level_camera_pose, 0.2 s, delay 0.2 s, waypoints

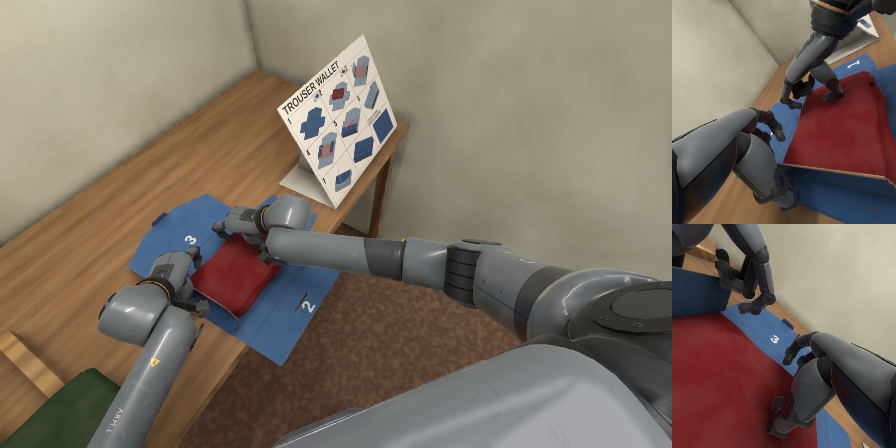R -235 661 430, -24 96 11, -89 -26 37, 30, tips 17 14 108, 27 78 109, 6 44 75, -13 40 66. L -309 632 309, -5 98 18, 15 19 -97, 28, tips 18 -16 108, 27 -77 109, 6 -43 76, -13 -40 67. Base. Camera 689, 0 81 59, 100 0 0
R441665358476596511411474537030t500500500i500500500m500500500r500500500 L423658327495598518515519403028t500500500i500500500m500500500r500500500 B500500500

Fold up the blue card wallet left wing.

R441666358476596510411474537031t501498499 L420652324497598518516519403025t505498498m500502499r500499503
